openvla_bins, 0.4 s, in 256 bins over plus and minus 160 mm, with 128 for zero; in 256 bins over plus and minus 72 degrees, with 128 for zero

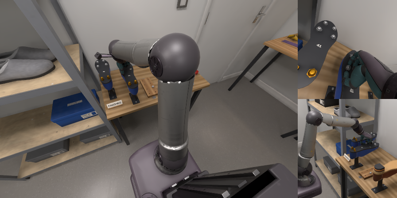R -168 -178 716, 1 62 79, -15 -78 61, 12, tips 17 28 106, 17 66 107, 7 43 65, -10 41 58, -22 41 52. Base. Camera 626, 0 -61 -79

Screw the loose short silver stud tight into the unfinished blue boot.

127 128 129 128 90 79 33 128 128 128 128 128 128 128 128 128 128 128 128 128 128 129 128 128 128
